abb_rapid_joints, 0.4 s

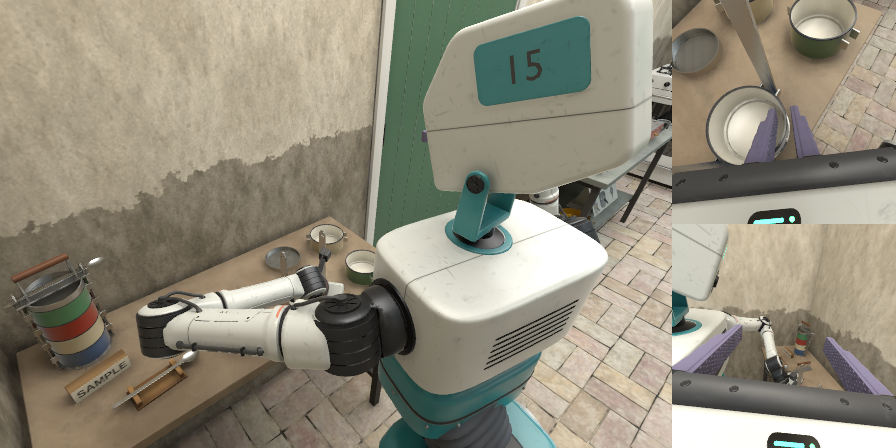R joints 46 43 12 131 -56 75 -1, 293 -114 520, 10 99 -7, 99 -10 -3, 128. L joints 70 52 -100 129 -147 54 57, 432 95 46, 48 -37 -80, -60 -80 0, 22. Torso joints 351. Base. Camera -259 423 831, 73 -38 -57, -45 -89 2
T_ROB_R: MoveAbsJ [46.1,42.8,12.3,130.8,-55.6,74.6,-1.4], vmax, fine, tool0;
T_ROB_R: g_MoveTo 128.0;
T_ROB_L: MoveAbsJ [70.4,52.2,-100.5,128.9,-147.3,53.5,56.8], vmax, fine, tool0;
T_ROB_L: g_MoveTo 21.7;
Set_torso [350.6];
Set_base [0.0,0.0,0.0];

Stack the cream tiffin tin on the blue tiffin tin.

T_ROB_R: MoveAbsJ [41.3,43.1,7.9,131.6,-63.6,74.3,-5.1], vmax, fine, tool0;
T_ROB_R: g_MoveTo 116.0;
T_ROB_L: MoveAbsJ [75.1,58.6,-98.4,137.7,-141.6,57.4,56.3], vmax, fine, tool0;
Set_base [-0.2,0.0,0.0];
